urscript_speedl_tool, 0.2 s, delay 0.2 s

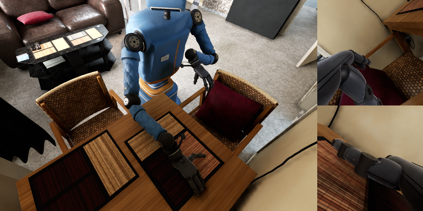R 146 768 173, 26 90 -35, 55 -44 -72, 50, tips 116 36 57, 29 102 125, 6 104 125, -18 107 121. L 280 742 751, 16 97 -20, -61 26 75, 96, tips 17 13 122, 29 -106 123, 6 -107 125, -18 -107 121. Camera 757, -1 79 62, 100 1 0

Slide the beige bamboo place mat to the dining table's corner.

speedl(in_tool([0.011, -0.122, -0.057, 0.04, 0.01, -0.02]), a=5) # right
rq_move(112) # right
set_thumb([0.000, 0.000, 0.000]) # right
set_index([0.002, 0.026, -0.010]) # right
set_middle([0.000, 0.035, -0.005]) # right
set_ring([0.000, 0.000, 0.000]) # right
speedl(in_tool([0.000, 0.000, 0.000, 0.00, 0.00, 0.00]), a=5) # left
rq_move(0) # left
set_thumb([0.000, 0.000, 0.000]) # left
set_index([0.000, 0.000, 0.000]) # left
set_middle([0.000, 0.000, 0.000]) # left
set_ring([0.000, 0.000, 0.000]) # left
